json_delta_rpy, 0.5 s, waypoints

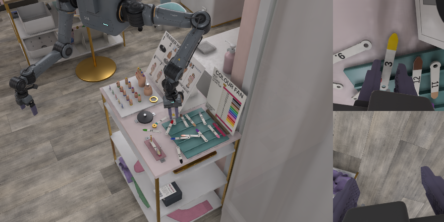R 525 -261 696, 0 0 -100, 0 -100 0, 94. L 223 577 813, 10 17 -98, -58 81 9, 24. Base. Camera 1297 1164 2097, -60 -36 -71, -51 86 0

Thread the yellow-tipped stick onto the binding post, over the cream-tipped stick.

{"right": {"position": {"x": 0.6, "y": 0.2, "z": 0.2}}, "left": {"position": {"x": 0.6, "y": 1.4, "z": -11.5}, "rotation": {"roll": -0.1, "pitch": -0.1, "yaw": 0.0}}}
